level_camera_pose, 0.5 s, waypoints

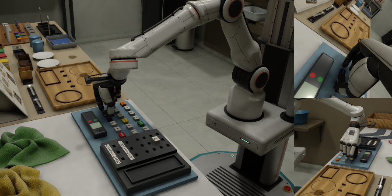R -144 632 1058, 0 100 -1, -46 1 89, 11, tips 24 44 155, 25 90 157, 9 61 105, -14 57 94, -31 55 85. Camera 655, 1 47 88, 100 -2 0
R464658515500600499454501589011t500500500i500500500m500500500r500500500l500500500

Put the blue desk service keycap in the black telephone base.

R464659514500600499454500589005t500505500i501495500m500501500
